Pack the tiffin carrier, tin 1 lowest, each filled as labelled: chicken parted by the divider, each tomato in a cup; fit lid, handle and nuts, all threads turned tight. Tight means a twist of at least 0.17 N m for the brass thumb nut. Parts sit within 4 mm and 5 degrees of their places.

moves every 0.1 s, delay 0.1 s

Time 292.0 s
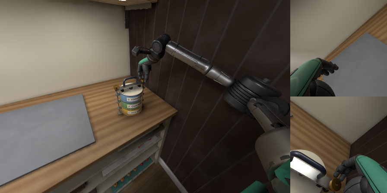C537 R504565382501600500445501583031t516523625i524569626m506569626r490540560l478540555e581540313 L392538278501600499553499415096t515512623i521394624m504394625r487393622l472396602e380533188

R499499500500451501500r500500502
R499500500499452501500r500500502l501499503
R499500500500458501500r500500502l500500502
R499500500500466500500r500500502
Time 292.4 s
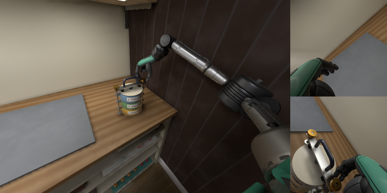C537 R504565382500600499405500532030t515524625i524569626m506569626r490540563l479539559e577541314 L392538278501600499553499415096t515512623i521394624m504394625r487393622l472396602e380533188

R500500499500480500500r500500502
Rr500500502
hold
R500499500501500500500
